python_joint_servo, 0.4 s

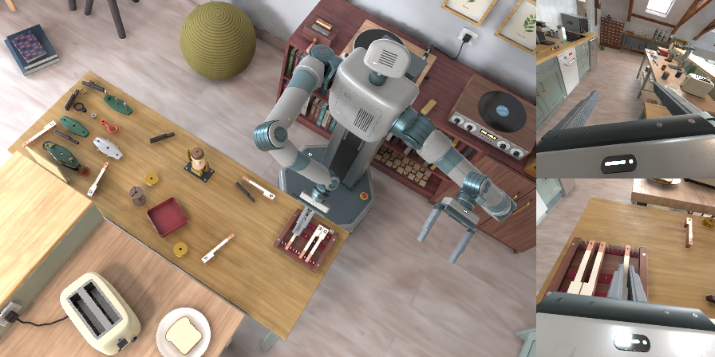R joints 99 -8 -128 114 -143 81 135, 572 108 49, 75 9 -66, 12 -99 0, 11. L joints -19 70 72 142 70 -83 -122, 450 535 449, 94 12 -32, 23 -91 35, 128. Torso joints 740. Base. Camera 1235 297 1945, -37 -21 -91, -64 76 8
right.servo_j([1.722, -0.146, -2.239, 1.994, -2.492, 1.409, 2.360])
right.gripper.move(0.011)
left.servo_j([-0.334, 1.219, 1.264, 2.472, 1.220, -1.440, -2.136])
left.gripper.move(0.128)
torso.move(0.740)
base.move(0.000, 0.000, 0.000)

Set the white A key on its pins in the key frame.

right.servo_j([1.719, -0.148, -2.242, 1.998, -2.500, 1.418, 2.367])
right.gripper.move(0.026)
